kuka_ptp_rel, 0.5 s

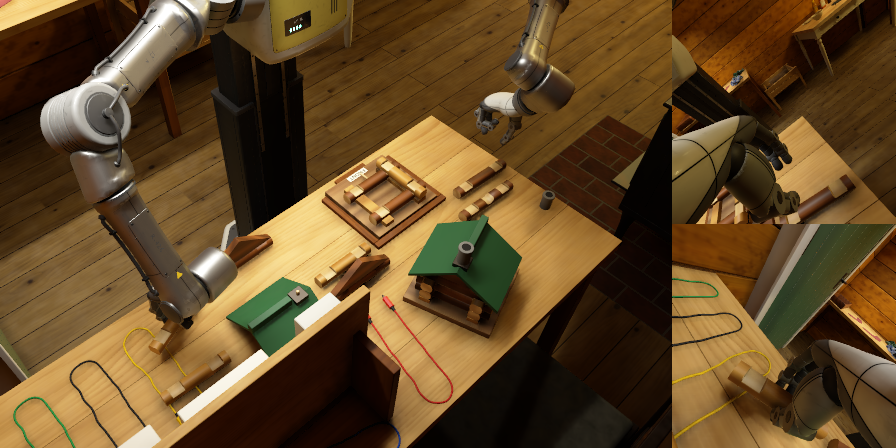R joints 68 80 -121 86 -82 69 -8, 352 -574 58, 0 0 -100, -92 -38 0, 20, tips 16 34 133, 26 69 135, 7 70 135, -11 45 61. L joints 60 55 -69 107 108 -101 -119, 491 253 158, 0 0 -100, 100 -5 0, 36, tips 14 -24 134, 26 -77 135, 7 -77 135, -11 -43 71. Torso joints 850. Base. Camera 1086 -797 1194, -48 43 -77, 67 74 0

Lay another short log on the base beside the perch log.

R: PTP_REL {A1 10.60, A2 -2.23, A3 -1.18, A4 19.10, A5 -8.39, A6 6.06, A7 11.18}
R: GRIP(5.0)
R: SET_thumb({thumb_x -1.2, thumb_y 0.8, thumb_z 0.1})
R: SET_ring({ring_x 0.0, ring_y 1.4, ring_z -0.1})
L: PTP_REL {A1 0.03, A2 -0.10, A3 -0.02, A4 -0.07, A5 -0.01, A6 -0.02, A7 0.05}
L: GRIP(36.4)
